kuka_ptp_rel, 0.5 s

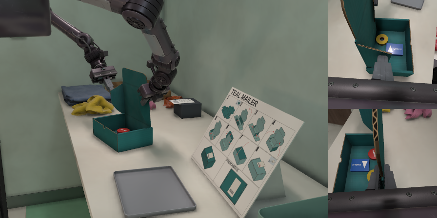R joints 67 50 -105 87 -25 25 35, 486 -104 174, 5 75 -66, 100 1 9, 7. L joints 65 56 -105 97 -24 19 36, 445 100 183, 6 -75 -66, -100 0 -9, 0. Torso joints 923. Base. Camera -248 -1268 535, 56 78 -27, 82 -58 1

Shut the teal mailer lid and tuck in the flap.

R: PTP_REL {A1 -16.35, A2 7.67, A3 -4.37, A4 11.33, A5 35.84, A6 -14.81, A7 -32.05}
R: GRIP(0.0)
L: PTP_REL {A1 -17.77, A2 2.27, A3 -8.31, A4 4.39, A5 40.68, A6 -12.56, A7 -34.86}
L: GRIP(0.4)
